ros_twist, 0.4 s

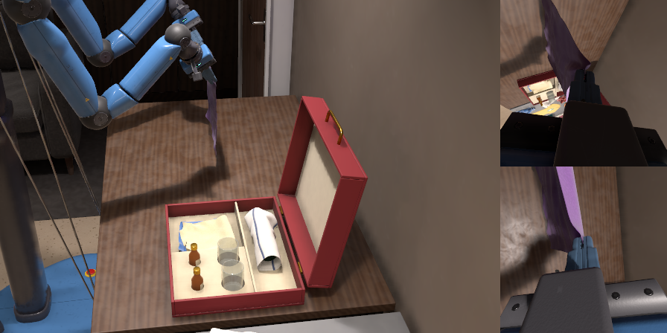R 562 -2 346, 47 40 -79, 86 1 52, 2. L 563 267 344, 45 -50 -74, 86 1 51, 2. Base. Camera 342 -1836 1172, 16 83 -53, 98 -18 1

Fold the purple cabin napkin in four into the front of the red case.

right_twist: {linear: {x: 0.000, y: 0.000, z: 0.000}, angular: {x: 0.00, y: 0.00, z: 0.00}}
right_gripper: {position: 0.000}
left_twist: {linear: {x: 0.000, y: 0.000, z: 0.000}, angular: {x: 0.00, y: 0.00, z: 0.00}}
left_gripper: {position: 0.005}
cmd_vel: {linear: {x: 0.043, y: -0.245}, angular: {z: -0.027}}
